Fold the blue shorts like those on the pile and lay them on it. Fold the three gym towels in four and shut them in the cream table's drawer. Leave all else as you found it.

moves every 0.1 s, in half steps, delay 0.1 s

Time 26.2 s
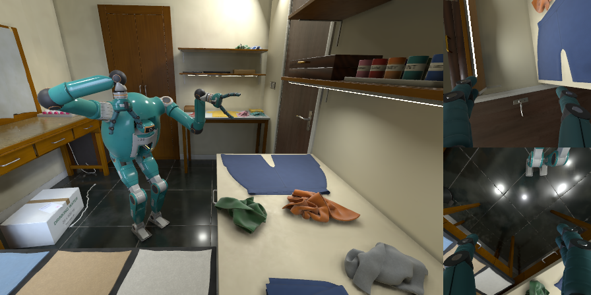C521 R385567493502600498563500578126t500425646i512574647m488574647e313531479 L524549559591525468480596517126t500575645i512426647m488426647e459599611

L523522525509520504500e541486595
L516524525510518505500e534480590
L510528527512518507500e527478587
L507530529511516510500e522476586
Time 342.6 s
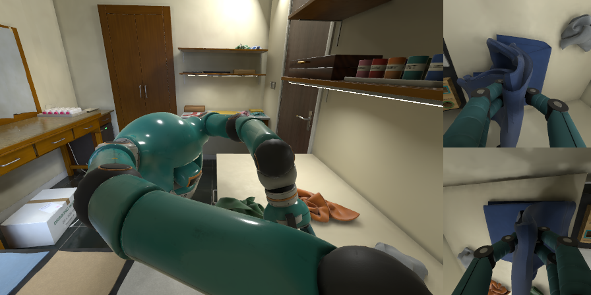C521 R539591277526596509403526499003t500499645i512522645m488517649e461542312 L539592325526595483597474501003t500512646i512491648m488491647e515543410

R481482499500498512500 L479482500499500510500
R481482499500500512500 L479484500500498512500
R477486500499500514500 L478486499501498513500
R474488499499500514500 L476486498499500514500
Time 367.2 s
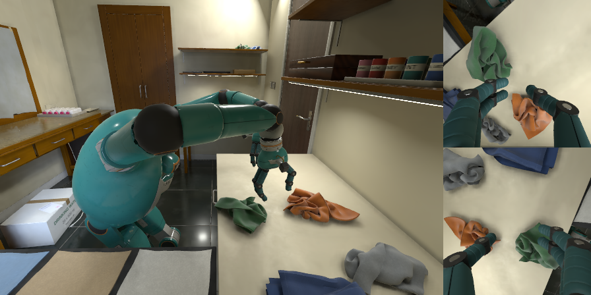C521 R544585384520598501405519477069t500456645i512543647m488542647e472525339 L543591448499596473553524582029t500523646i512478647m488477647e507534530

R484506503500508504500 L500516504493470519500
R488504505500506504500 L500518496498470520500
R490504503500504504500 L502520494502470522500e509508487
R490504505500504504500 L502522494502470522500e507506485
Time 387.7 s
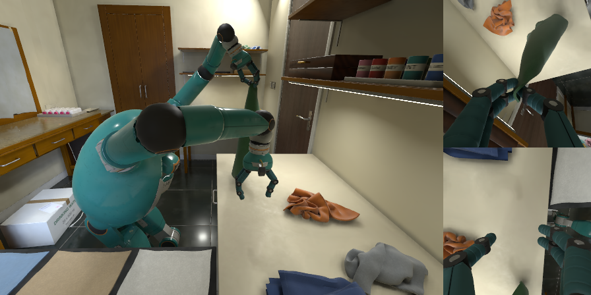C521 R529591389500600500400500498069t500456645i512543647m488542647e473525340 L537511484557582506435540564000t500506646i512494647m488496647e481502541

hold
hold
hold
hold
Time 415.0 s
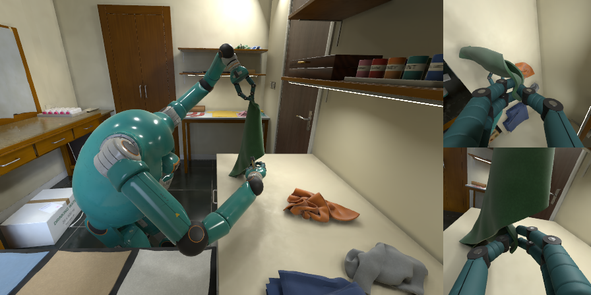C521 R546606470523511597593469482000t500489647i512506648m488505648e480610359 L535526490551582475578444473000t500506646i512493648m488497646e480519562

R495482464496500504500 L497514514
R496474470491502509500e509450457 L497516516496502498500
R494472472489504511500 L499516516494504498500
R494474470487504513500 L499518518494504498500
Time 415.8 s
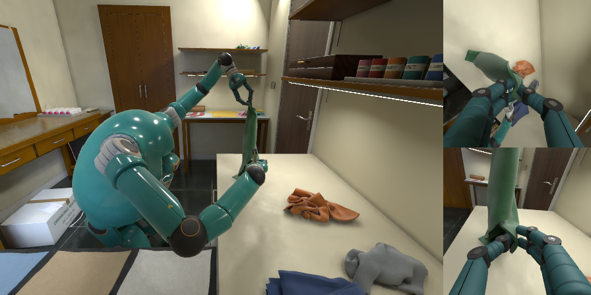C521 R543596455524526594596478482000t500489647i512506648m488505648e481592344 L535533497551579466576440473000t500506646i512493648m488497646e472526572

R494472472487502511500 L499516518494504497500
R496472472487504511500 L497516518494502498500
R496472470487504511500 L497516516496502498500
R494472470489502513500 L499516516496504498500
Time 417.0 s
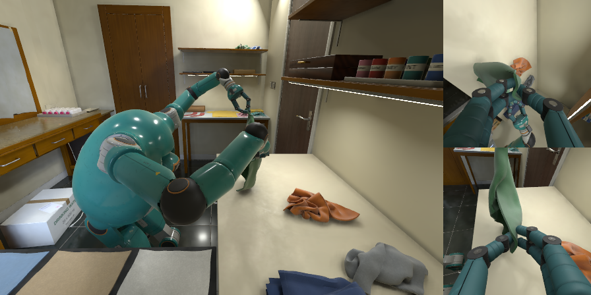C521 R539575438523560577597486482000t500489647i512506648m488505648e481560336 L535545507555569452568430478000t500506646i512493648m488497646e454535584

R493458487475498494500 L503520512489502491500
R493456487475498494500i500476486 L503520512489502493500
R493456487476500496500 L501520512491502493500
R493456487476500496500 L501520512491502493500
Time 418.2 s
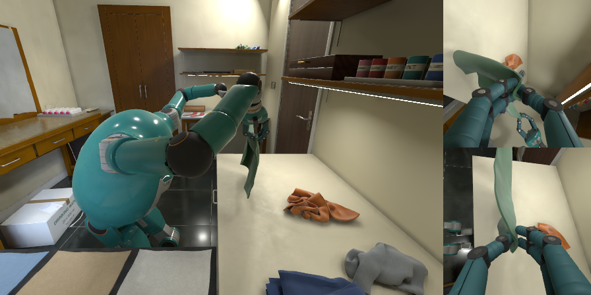C521 R536556431527582550596473491000t500489647i512505647m488505648e484539344 L537554512561553441558419487000t500506646i512493648m488496647e440538587

hold
hold
hold
hold
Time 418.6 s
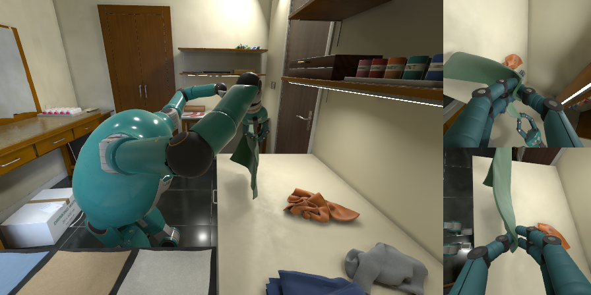C521 R536556431527582550596473491000t500489647i512505647m488505648e484539344 L537554512561553441558419487000t500506646i512493648m488496647e440538587

hold
hold
hold
hold
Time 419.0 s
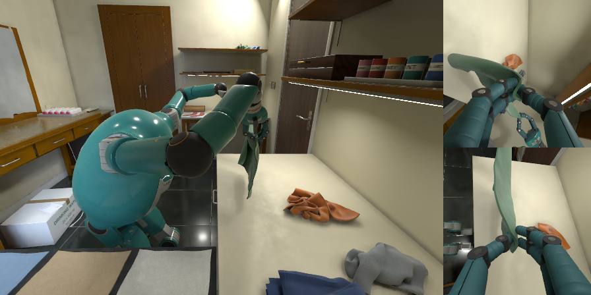C521 R536556431527582550596473491000t500489647i512505647m488505648e484539344 L537554512561553441558419487000t500506646i512493648m488496647e440538587

hold
hold
hold
hold
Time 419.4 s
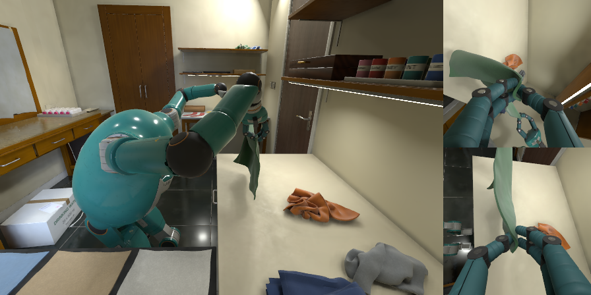C521 R536556431527582550596473491000t500489647i512505647m488505648e484539344 L537554512561553441558419487000t500506646i512493648m488496647e440538587

hold
hold
hold
hold
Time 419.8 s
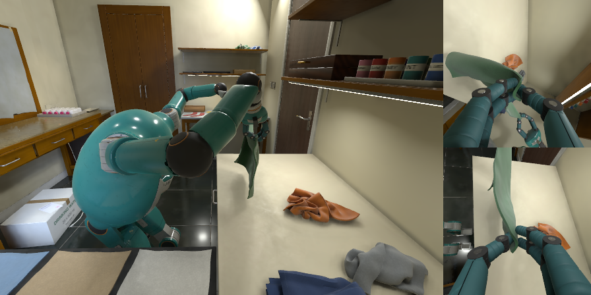C521 R536556431527582550596473491000t500489647i512505647m488505648e484539344 L537554512561553441558419487000t500506646i512493648m488496647e440538587

hold
hold
hold
hold
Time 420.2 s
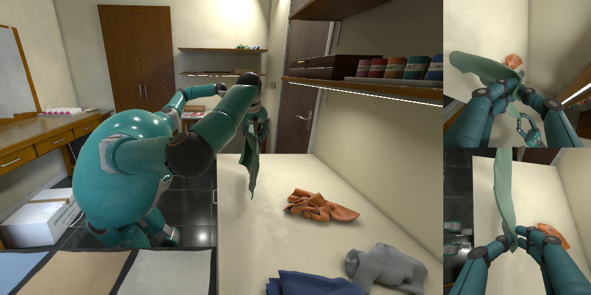C521 R536556431527582550596473491000t500489647i512505647m488505648e484539344 L537554512561553441558419487000t500506646i512493648m488496647e440538587

hold
hold
hold
hold
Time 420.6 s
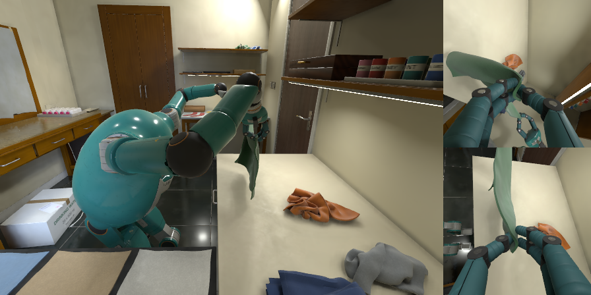C521 R536556431527582550596473491000t500489647i512505647m488505648e484539344 L537554512561553441558419487000t500506646i512493648m488496647e440538587

hold
hold
hold
hold
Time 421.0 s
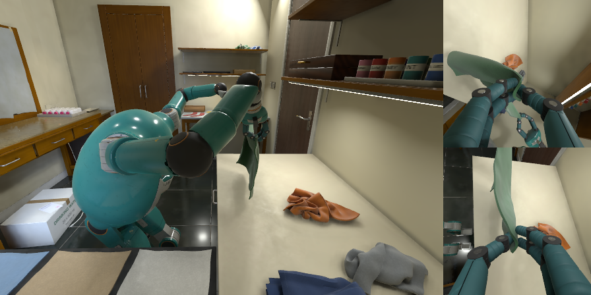C521 R536556431527582550596473491000t500489647i512505647m488505648e484539344 L537554512561553441558419487000t500506646i512493648m488496647e440538587

hold
hold
hold
hold
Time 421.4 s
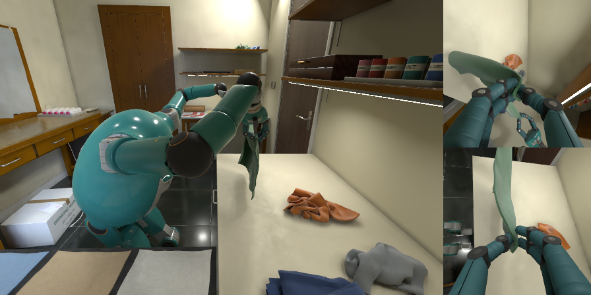C521 R536556431527582550596473491000t500489647i512505647m488505648e484539344 L537554512561553441558419487000t500506646i512493648m488496647e440538587

R504490520
R505480540
R508476548
R508478546
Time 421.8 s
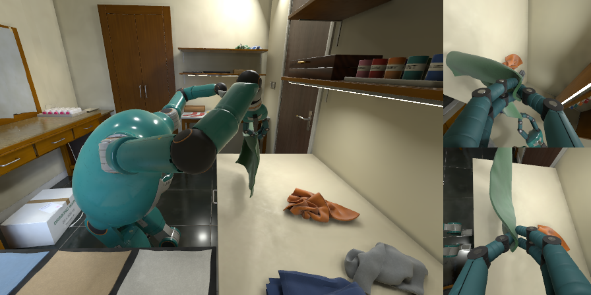C521 R536554435527582550596474491000t500489647i512505647m488505648e486538347 L537554512561553441558419487000t500506646i512493648m488496647e440538587

R506476546500502498500e515476539
R505478542
R504486526
hold
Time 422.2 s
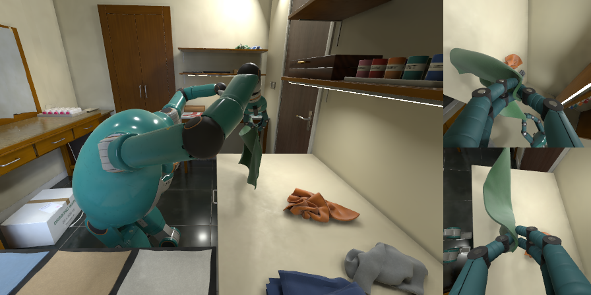C521 R538549445528582550596473491000t500489647i512505647m488505648e490534356 L537553512561553441558419487000t500506646i512493648m488496647e440537587

R500500500
hold
hold
hold
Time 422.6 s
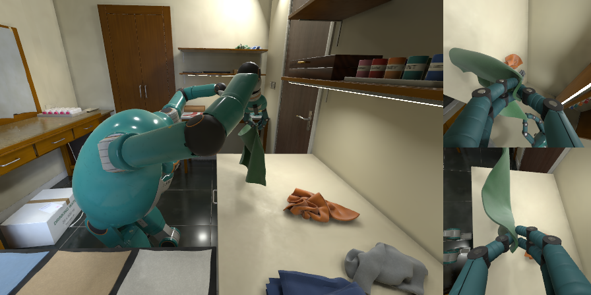C521 R538549446528582550596473490000t500489647i512505647m488505648e491533357 L537554512561553441558419487000t500506646i512493648m488496647e440537587

hold
hold
hold
hold
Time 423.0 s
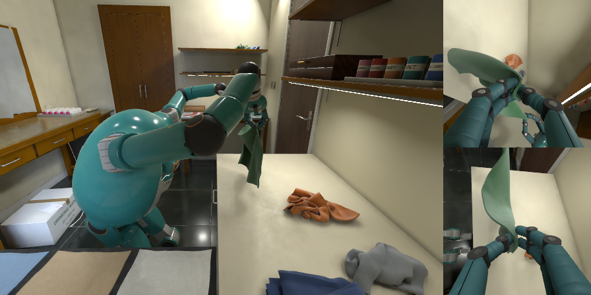C521 R538549446528582550596473490000t500489647i512505647m488505648e491533357 L537554512561553441558419487000t500506646i512493648m488496647e440537587

hold
hold
hold
hold
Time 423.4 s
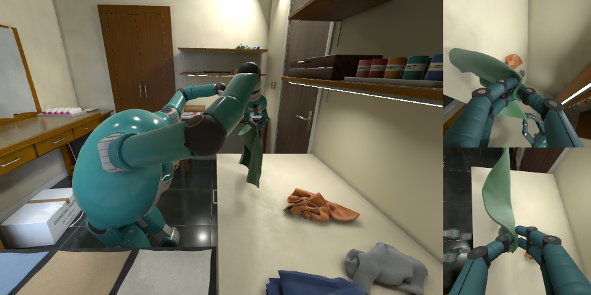C521 R538549446528582550596473490000t500489647i512505647m488505648e491533357 L537554512561553441558419487000t500506646i512493648m488496647e440537587

hold
hold
hold
hold
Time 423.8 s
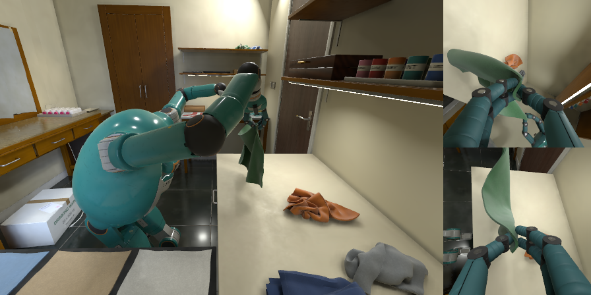C521 R538549446528582550596473490000t500489647i512505647m488505648e491533357 L537554512561553441558419487000t500506646i512493648m488496647e440537587

hold
hold
hold
hold
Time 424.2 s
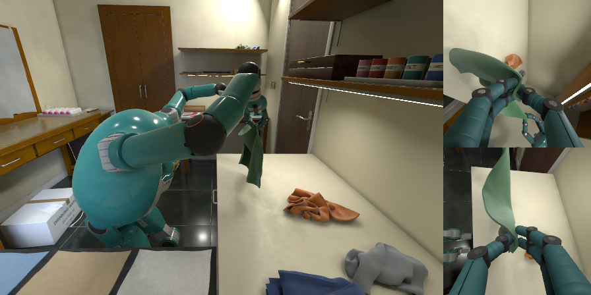C521 R538549446528582550596473490000t500489647i512505647m488505648e491533357 L537554512561553441558419487000t500506646i512493648m488496647e440537587

hold
hold
hold
hold
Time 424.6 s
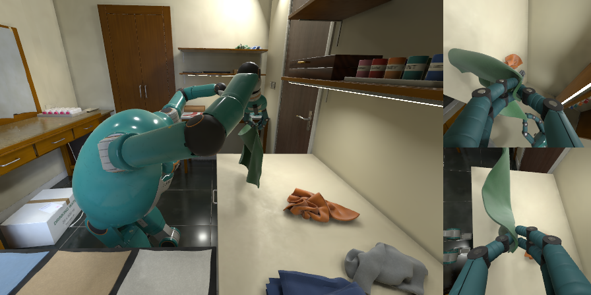C521 R538549446528582550596473490000t500489647i512505647m488505648e491533357 L537554512561553441558419487000t500506646i512493648m488496647e440537587

hold
hold
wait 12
L503490492491498493500
L507482485481496486500e488510503
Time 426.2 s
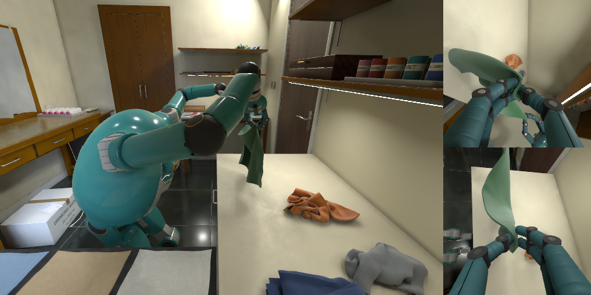C521 R538549446528582550596473490000t500489647i512505647m488505648e491533357 L537554512561553441558419487000t500506646i512493648m488496647e440537587

L507480481477494484500
L508478481477494484500
L509480481476492482500
L508480481476492482500
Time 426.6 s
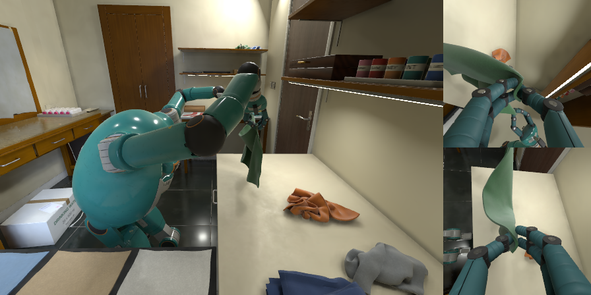C521 R538549446528582550596473490000t500489647i512505647m488505648e491534357 L539549508568536436549413503000t500506646i512493648m488496647e438539588

L509480483479494484500
L509480483479494484500
L503488488
L500496494496500496500
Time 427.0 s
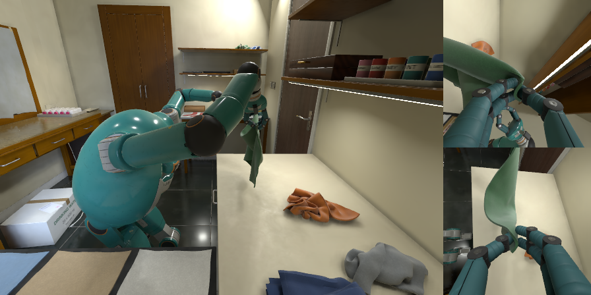C521 R538549446528582550596473490000t500489647i512505647m488505648e491534357 L541544504575516436537409520000t500506646i512493648m488496647e437537587

hold
hold
hold
hold
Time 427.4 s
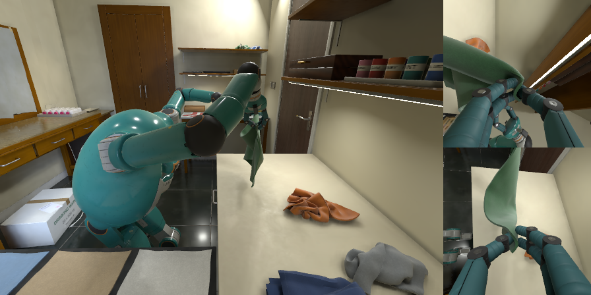C521 R538549446528582550596473490000t500489647i512505647m488505648e491534357 L540543504575514435535409522000t500506646i512493648m488496647e437537587

hold
hold
hold
hold
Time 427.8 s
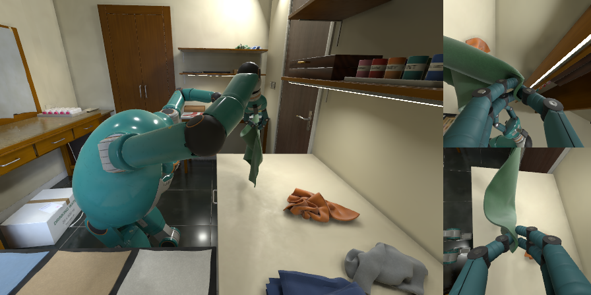C521 R538549446528582550596473490000t500489647i512505647m488505648e491534357 L541543504575514435535409522000t500506646i512493648m488496647e437537587

hold
hold
hold
hold
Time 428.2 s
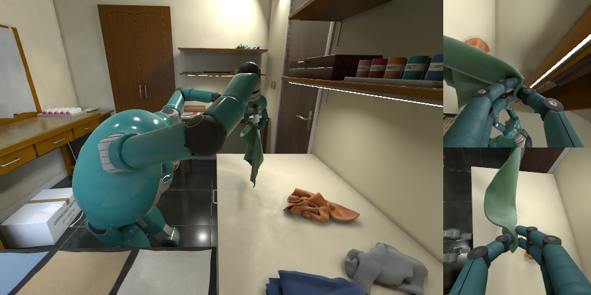C521 R538549446528582550596473490000t500489647i512505647m488505648e491534357 L541543504575514435535409522000t500506646i512493648m488496647e437537587

hold
hold
hold
hold
